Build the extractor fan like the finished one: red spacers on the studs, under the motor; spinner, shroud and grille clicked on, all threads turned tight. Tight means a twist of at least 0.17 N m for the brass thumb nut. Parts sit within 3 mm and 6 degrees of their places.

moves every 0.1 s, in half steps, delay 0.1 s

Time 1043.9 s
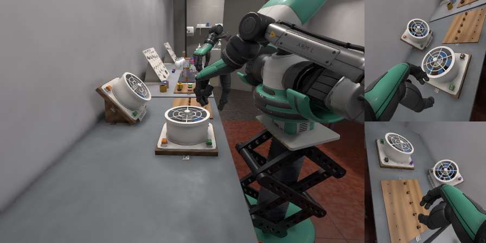C526 R524545509500600499424499436017t515531625i524563626m507563625r490540566l479539559e611536550 L518545376498600502575502434039t515480625i524426626m506426625r490460566l478461560e588525299

hold
hold
hold
hold
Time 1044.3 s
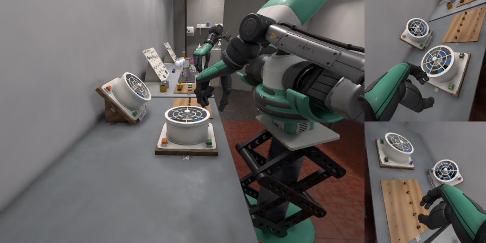C526 R524545509500600499424499436017t515531625i524563626m507563625r490540566l479539559e611536550 L518545376499600501575502434040t515481625i524426626m506426625r490460566l478461560e589526299

hold
hold
hold
hold
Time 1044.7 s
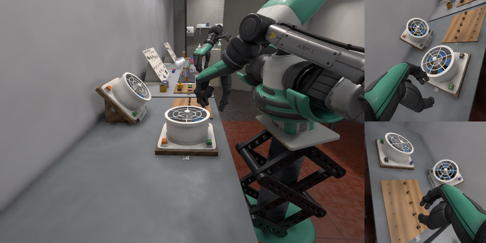C526 R524545509500600499424499436017t515531625i524563626m507563625r490540566l479539559e611536550 L518545376499600501575502434040t515481625i524426626m506426625r490460566l478461560e589525299

done
